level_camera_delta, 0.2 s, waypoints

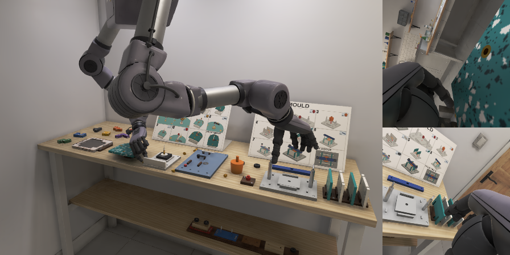R 287 290 737, 11 99 8, 80 -14 59, 96, tips 15 -12 123, 26 105 124, 5 106 125, -16 106 122, -40 102 103. L -203 481 1129, 46 84 -29, 27 18 95, 11, tips 15 -29 124, 22 -65 126, 5 -43 74, -11 -40 66, -27 -38 59. Base. Camera 511, 1 28 96, 100 -2 0

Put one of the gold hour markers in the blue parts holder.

R500500500500500500500t500500500r500500500l500500500 L500516500500500500499t499500500i500501500m500500500r500500500l500500499 B500500500
